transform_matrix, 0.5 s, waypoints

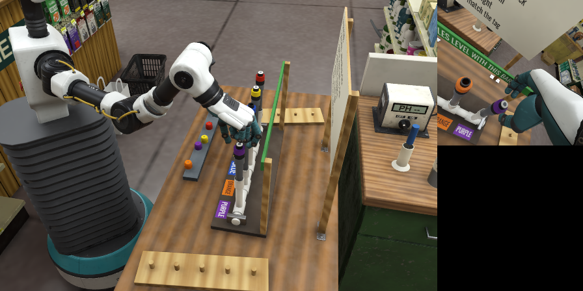R 387 -748 298, 2 -1 -100, 76 -65 2, 39, tips 15 20 124, 24 74 126, 6 74 125, -10 40 64, -22 39 58. Base. Camera 31 -1376 906, 33 68 -65, 89 -46 -3
matrix: 0.650 0.760 0.023 0.387 0.760 -0.650 -0.008 -0.748 0.009 0.022 -1.000 0.298; gripper: 0.039; thumb: 0.015 0.020 0.124; index: 0.024 0.074 0.126; middle: 0.006 0.074 0.125; ring: -0.010 0.040 0.064; little: -0.022 0.039 0.058
base: 0.000 0.000 0.000

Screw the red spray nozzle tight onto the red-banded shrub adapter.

matrix: 0.591 0.803 0.079 0.414 0.807 -0.590 -0.042 -0.701 0.012 0.089 -0.996 0.333; gripper: 0.040; index: 0.024 0.075 0.126; ring: -0.010 0.040 0.066; little: -0.022 0.039 0.059
